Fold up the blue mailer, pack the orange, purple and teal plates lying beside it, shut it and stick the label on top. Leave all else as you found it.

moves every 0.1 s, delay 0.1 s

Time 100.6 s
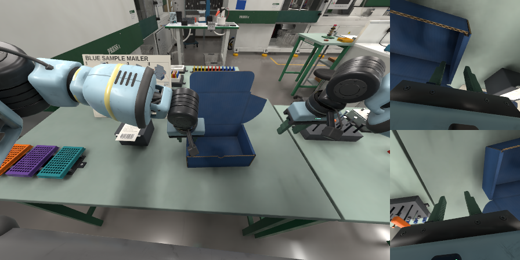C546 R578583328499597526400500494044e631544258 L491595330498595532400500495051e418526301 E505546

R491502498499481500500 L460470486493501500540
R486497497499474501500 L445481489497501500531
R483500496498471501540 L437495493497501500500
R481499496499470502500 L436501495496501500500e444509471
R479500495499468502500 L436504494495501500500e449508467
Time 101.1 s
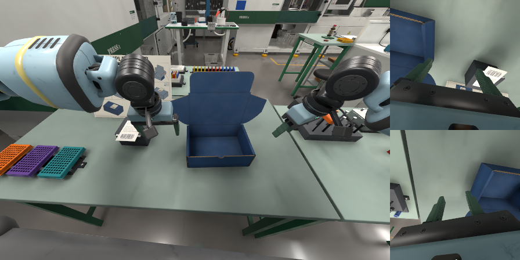C546 R571583326488597520412498453057e630543259 L466583324499598521400500497104e396521291 E505546

R479499495498467501500 L436504493496501501500
R479499495498468501500 L436504492496502501500
R482500495498469501500 L436504492495502500500
R486500495499471501500e492499510 L437504491495501500500e465515458
R489499496499473502500e493498508 L437504491496501501500e471515458
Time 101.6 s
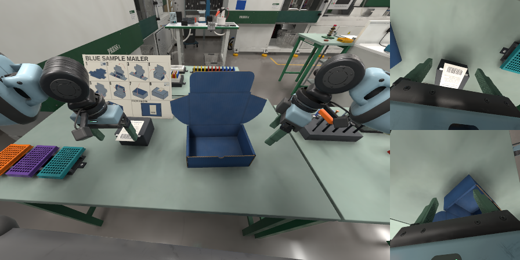C546 R561582323477597506454494411084e626545264 L431585320500599512400500500104e370528270 E505546

R493499497499477501500 L437503491496501501500e475516459
R496500498499486500500 L436504492496501501500e480515461
L436504492496501501500
L437504492496501501500
L441503492497501501500
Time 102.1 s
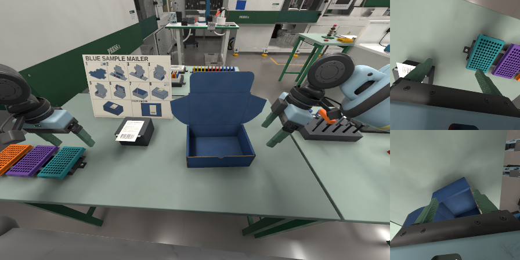C546 R558582322475597498480493402084e623544268 L396587315500600505400500502104e356537248 E505546

L452503493497501501500
L466502495497501500500
L483501498
L495500500
L500500501500500501500
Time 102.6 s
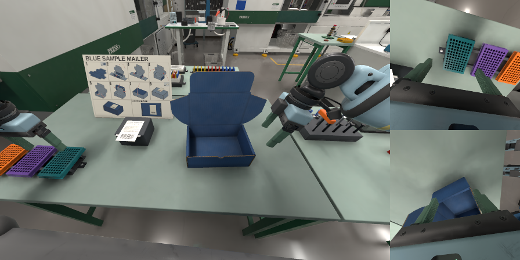C546 R558582322475597498480493402084e623544267 L377588312501600500400501504104e354542238 E505546

hold
hold
hold
R500500499 L500500499
R500500498 L500500498
hold
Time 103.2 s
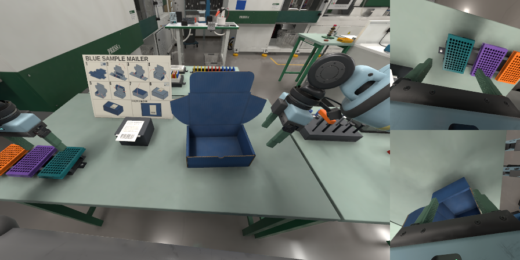C546 R558582322475597498480493402084e623544267 L377588312500600500400500504104e354542238 E505546

hold
R500500500
hold
L500502500
L498513500
L496525500
L496535500
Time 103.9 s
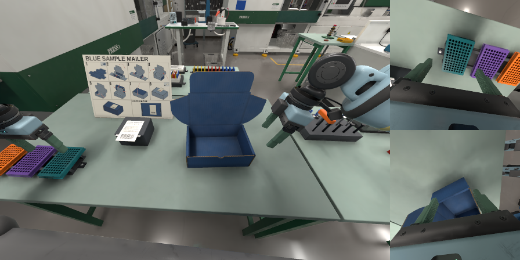C546 R558582321475597498480493402084e623544267 L376592312500600500400500504104e353542238 E505546

L497540501
L498536500
L500527500
L500514500
L500505500
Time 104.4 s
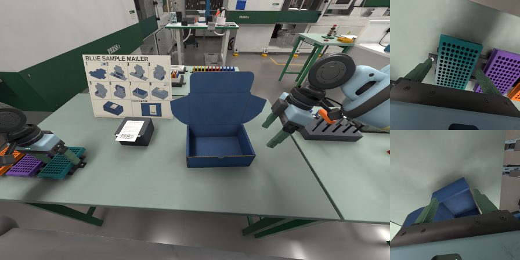C546 R558582321475597498480493402084e623544267 L375609312500600500400500504104e354544238 E505546

hold
L500500500500501500496
L500499500
L500499500500500500496
L500500500500500500496
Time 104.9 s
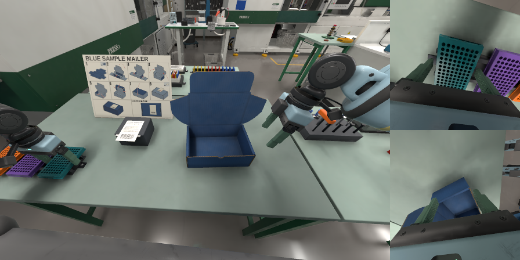C546 R558582321475597498480493402084e623544267 L375610312500600500400500505099e354544238 E505546

hold
L500500500500500500496
hold
L501500500500500500496
hold
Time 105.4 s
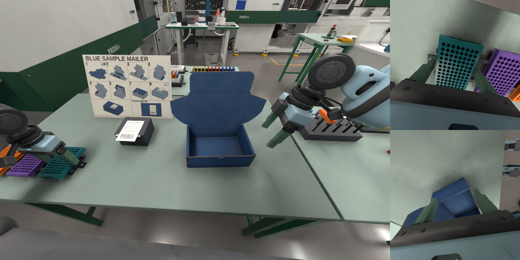C546 R558582321475597498480493402084e623544267 L375610312500600500400500505088e354544238 E505546

L500500500500500500496
hold
L500500500500500500496
hold
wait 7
L500486500
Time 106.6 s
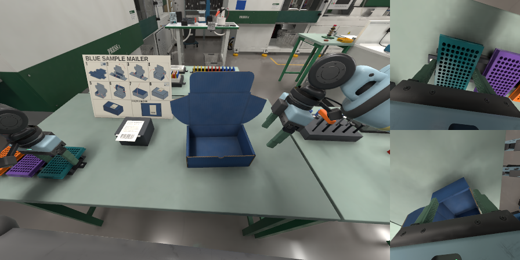C546 R558582321475597498480493402084e623544267 L375610312500600500400500505085e354544238 E505546

L500470500
L503455501
L508447501
L527454503499503500500
R500500500e500501500 L547469505499507500500e507484524
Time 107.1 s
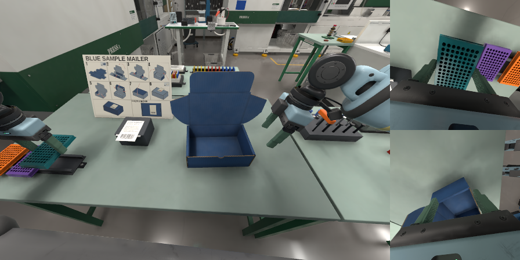C546 R558582322475597498480493402084e624544267 L378589312500600501400500505085e354542238 E505546

L559485507500513500500e511481530
L563495507500519500500
L565501506500523499500
L565501507500526499500
L565502507500527499500e526482542
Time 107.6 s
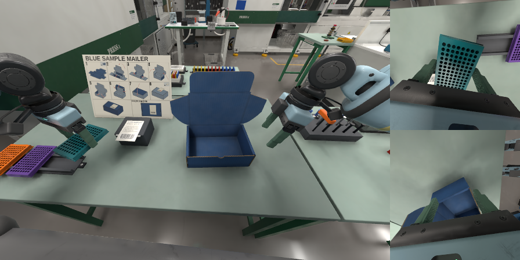C546 R558582321475597498480493402084e623545267 L411583316499600500407499537085e360534255 E505546

L566502507500528499500
L565500507500528499500
L565501507500528499500
L565501507501528499500e545490540
L565501506501528499500e549491537
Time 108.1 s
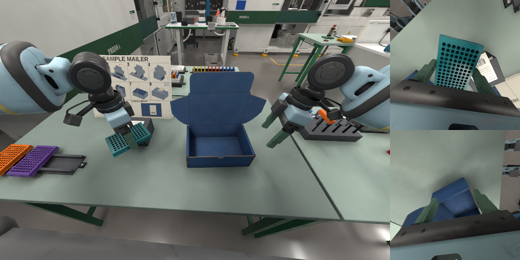C546 R558582322475597498480493402084e623545267 L447584320500600499439500579085e377527279 E505546

L564501506500527500500e552494534
L564501506500525500500e555498531
L564501506501523499500e556500526
L564502506501521499500e557501521
L565502506500516499500e560503517
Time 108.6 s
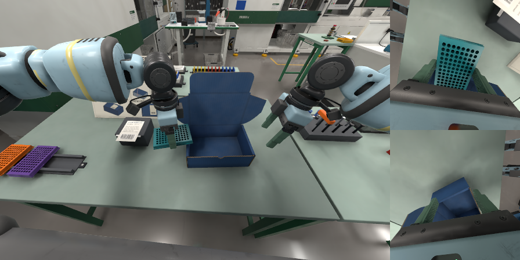C546 R558582322475597498480493402084e623545267 L482585323499600500483500599085e406524297 E505546

L564502506500510500500e562504512
L562504507e561506507
L557507508501501499500e557508503
L544509508501500499500
L528511507
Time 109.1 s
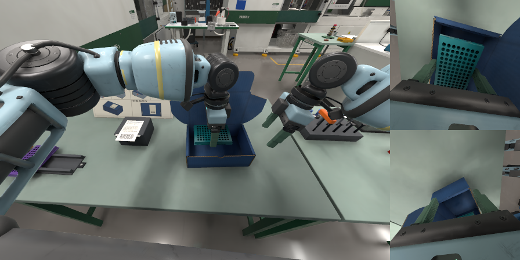C546 R558581321475597498480493402084e623544267 L516587326499600499497501600085e440526303 E505546

L513506505
hold
L499500501
hold
hold
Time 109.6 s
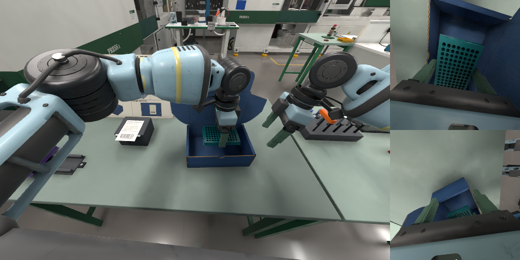C546 R558581321475597498480493402084e623545267 L521589328500600500497500600085e448529302 E505546

hold
L500509500
L500519500
L499528500
L499534501e502516502
L499536500e502516501
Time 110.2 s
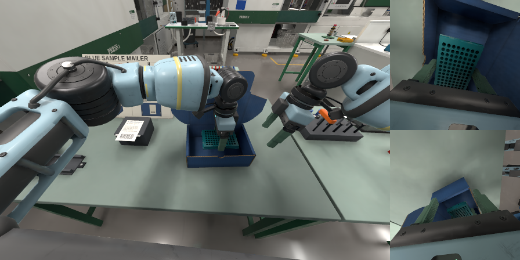C546 R558581321475597498480493402084e623545267 L521597328500600500497500600085e448533303 E505546

L500533500e503516501
L500527500
L500519500
L500509500
hold
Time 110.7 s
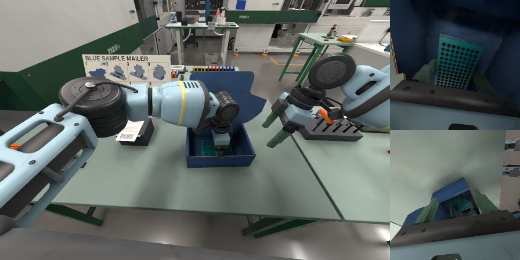C546 R558581321475597498480493402084e623545267 L521613328500600500497500600085e449541304 E505546

hold
hold
L500500500500500500513
hold
hold
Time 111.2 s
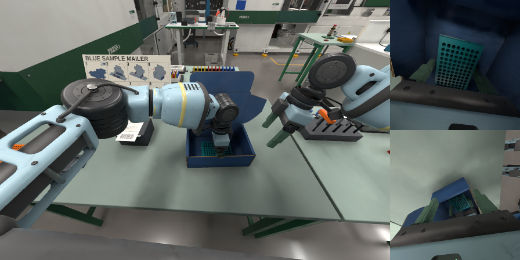C546 R558582321475597498480493402084e623545267 L521614328500600500496500600098e449542304 E505546

hold
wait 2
L500493500
L500479500
L500462500
L500448500e498472498
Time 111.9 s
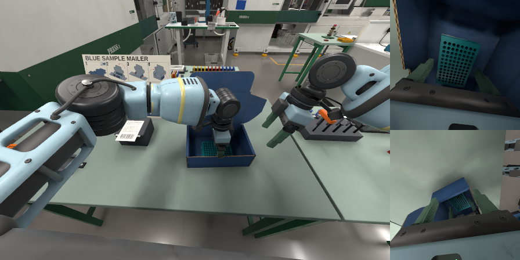C546 R558581321475597498480493402084e623545267 L521607328500600500497500600098e449540304 E505546

L491444499e488466497
L475450497
L457467495
L444486494e443490498
L436498493e437494494
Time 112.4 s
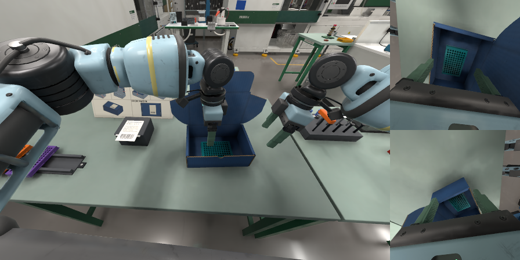C546 R558581321475597498480493402084e623545267 L507584327500600500497500600098e437525303 E505546

L434501493e435498489
L434502493499497500500e438502485
L434502493500492500500e441501480
L434502493500487501500e443501475
L434502493499483501500e446504471
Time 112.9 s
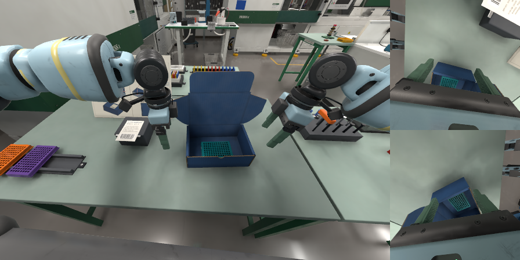C546 R558582322475597498480493402084e623545267 L471584323500600501488499599098e402524295 E505546

L435502493499480500505e448507467
L435501494500478500500e451508463
L434502495500477501500e456509461
L434503496499477501500e461511460
L435502496499476501500e466513460
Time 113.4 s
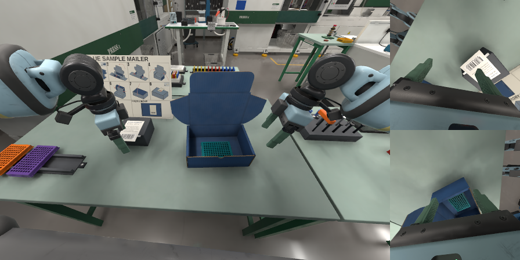C546 R558582322475597498480493402084e623545267 L435585319500600500450500587103e374528276 E505546

L435502496499475501500e470514459
L435502496500476500500e474513458
L435502495500476500500
L434502495500476501500
L435502496500476501500
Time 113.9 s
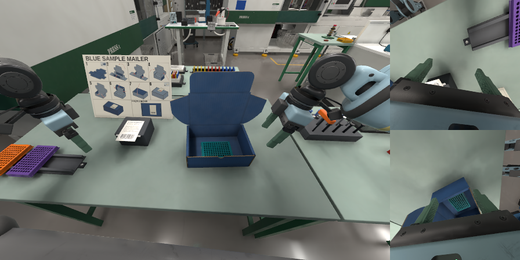C546 R558582322475597498480493402084e623545267 L399586317501600500417501555103e359535253 E505546

L435502496500477501500
L435502495500478501500
L435502496500480501500
L437502496500481501500
L446502497500485501500
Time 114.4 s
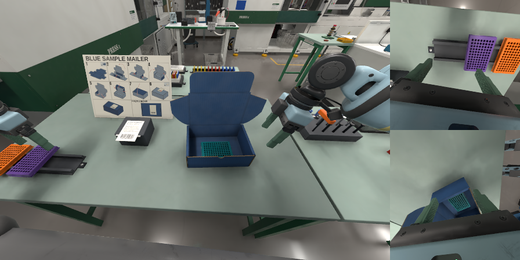C546 R558582321475597498480493402084e623545267 L363587314500600500401500516103e354542238 E505546

L460501498500491501500
L476500499
L490500500500499500500
hold
hold
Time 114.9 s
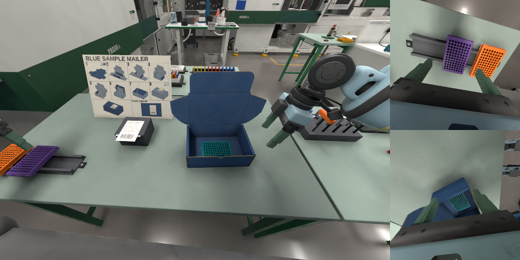C546 R558582321475597498480493402084e623545267 L348588313500600500400500504103e353543236 E505546

hold
L498512501
L496526501
L495537501
L496541501
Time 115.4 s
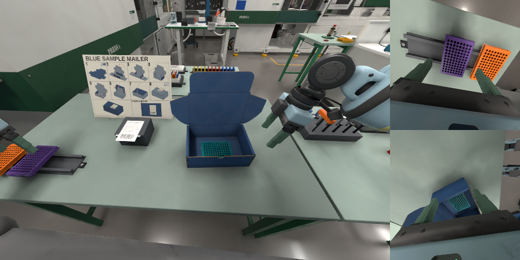C546 R558582321475597498480493402084e623545267 L347595313500600500400500504103e353543236 E505546

L498536500
L499527500
L500515500
hold
hold
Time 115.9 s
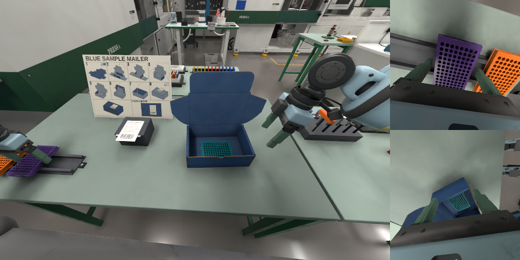C546 R558582321475597498480493402084e623545267 L346610313500600500400500504103e353545237 E505546

L500499500500500501496
hold
L500500500500500500496
L500500500500500500496
L499500500500500500496
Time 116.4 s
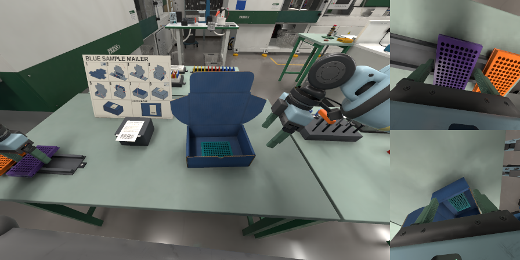C546 R558582321475597498480493402084e623545267 L346610313500600500400500504095e353545237 E505546

L500500500500500500496
L500500500500500500496
L500500500500500500496
L500500500500500500496
L500500500500500500496
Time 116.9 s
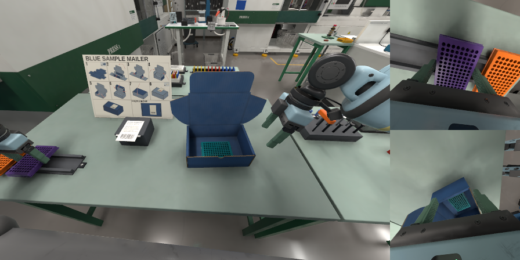C546 R558582321475597498480493402084e623545267 L346610313500600500400500504085e353545237 E505546

hold
L500500500500500500496
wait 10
L500486500
L500470500
L503454500
L509447500
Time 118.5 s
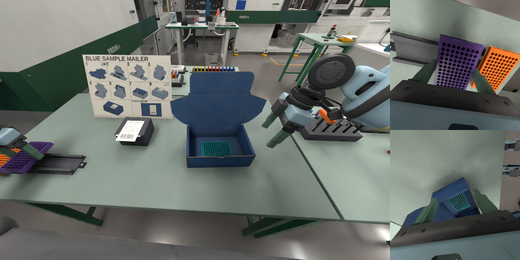C546 R558582321475597498480493402084e623545267 L346601313500600500400500504085e353544236 E505546

L527454502
L546469504500502500500
L559485505500508499500
L564496505499514499500
L565501504499518499500
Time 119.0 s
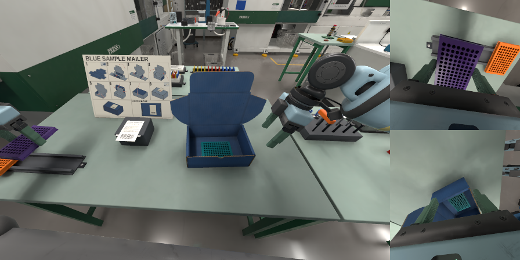C546 R558582321475597498480493402084e623545267 L368583315499600500401499512085e354542239 E505546

L565501504500520499500e506493523
Re501498499 L566501504500522499500e509490527
L566501504500523499500e512490532
L565501505500523499500e516491535
L565500505500524499500e520490539
